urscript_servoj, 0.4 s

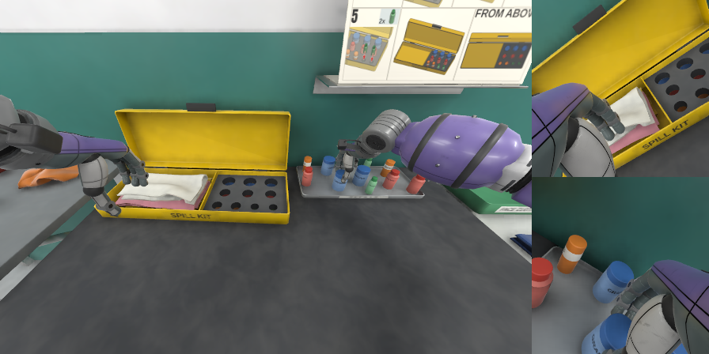R joints 117 49 -87 86 -121 62 -130, 663 -252 65, 1 0 -100, 100 -10 1, 36, tips 16 20 124, 24 70 125, 6 71 126, -10 40 60. L joints 129 79 -74 136 -103 84 -124, 434 252 192, 0 0 -100, -100 1 0, 60, tips 15 -9 124, 21 -84 125, 4 -84 125, -13 -85 121. Torso joints 344. Base. Head 0 38. Camera 196 0 416, 79 0 -62, 0 -100 0
servoj([2.0428, 0.8475, -1.5231, 1.4947, -2.1122, 1.0828, -2.2706]) # right
rq_move(160) # right
set_thumb([0.016, 0.020, 0.124]) # right
set_index([0.024, 0.070, 0.125]) # right
set_middle([0.006, 0.071, 0.126]) # right
set_ring([-0.010, 0.040, 0.060]) # right
servoj([2.2555, 1.3803, -1.2924, 2.3770, -1.8052, 1.4676, -2.1580]) # left
rq_move(96) # left
set_thumb([0.015, -0.009, 0.124]) # left
set_index([0.021, -0.084, 0.125]) # left
set_middle([0.004, -0.084, 0.125]) # left
set_ring([-0.013, -0.085, 0.121]) # left
set_torso([0.344])
set_base([0.000, 0.000, 0.0000])
set_head([-0.0015, 0.6626])

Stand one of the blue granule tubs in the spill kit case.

servoj([2.0550, 0.8517, -1.5177, 1.5031, -2.1031, 1.0980, -2.2748]) # right
rq_move(200) # right
set_thumb([0.016, 0.030, 0.123]) # right
set_index([0.023, 0.066, 0.125]) # right
set_middle([0.006, 0.065, 0.124]) # right
set_ring([-0.010, 0.042, 0.056]) # right
set_middle([0.004, -0.085, 0.125]) # left
